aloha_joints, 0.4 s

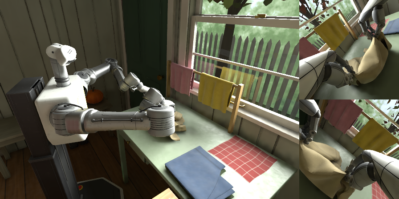R joints 89 45 -92 122 40 -61 87, 611 23 964, 10 4 -99, 89 44 11, 0, tips 19 51 131, 26 63 136, 5 61 135, -11 56 132. L joints 61 75 -72 143 34 -70 82, 547 204 963, 11 -2 -99, -97 19 -12, 0, tips 20 -58 129, 29 -65 137, 5 -47 130, -11 -52 131. Torso joints 677. Base. Camera 293 -910 1598, 19 87 -46, 97 -23 -2
[1.068, 1.315, -1.257, 2.502, 0.591, -1.223, 1.437, 0.00, 0.020, -0.058, 0.129, 0.029, -0.065, 0.137, 0.005, -0.047, 0.130, -0.011, -0.052, 0.131, 1.550, 0.788, -1.610, 2.126, 0.698, -1.072, 1.523, 0.00, 0.019, 0.051, 0.131, 0.026, 0.063, 0.136, 0.005, 0.061, 0.135, -0.011, 0.056, 0.132, 0.677, 0.000, 0.000, 0.000]

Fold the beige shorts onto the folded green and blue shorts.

[1.040, 1.323, -1.310, 2.519, 0.508, -1.194, 1.465, 0.00, 0.023, -0.083, 0.114, 0.020, -0.035, 0.123, 0.005, -0.047, 0.129, -0.011, -0.052, 0.132, 1.500, 0.784, -1.619, 2.157, 0.619, -1.087, 1.556, 0.00, 0.022, 0.080, 0.114, 0.021, 0.038, 0.125, 0.005, 0.049, 0.129, -0.012, 0.056, 0.132, 0.677, 0.000, 0.000, 0.000]
